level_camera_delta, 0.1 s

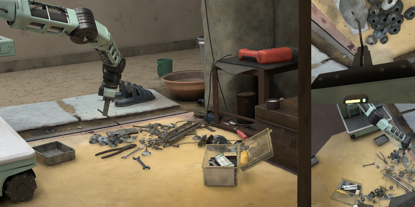R -253 548 2090, -27 96 9, 8 12 -99, 4. Camera 657, -2 24 97, 100 6 0

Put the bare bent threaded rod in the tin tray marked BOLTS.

R472492471495510490496
